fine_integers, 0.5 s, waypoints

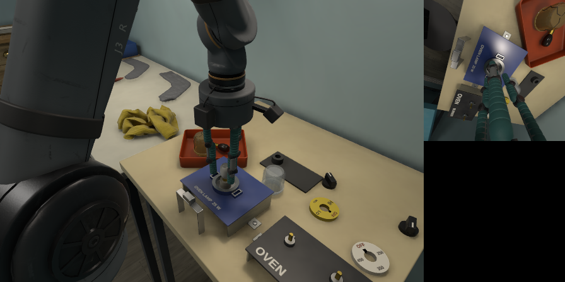R 524 134 96, 1 0 -100, 34 94 0, 41. Camera 235 -182 474, 51 64 -58, 77 -63 -2
52421,13415,9581,5485,30878,64,4073

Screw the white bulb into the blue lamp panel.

52406,13406,9621,5557,30870,71,2176
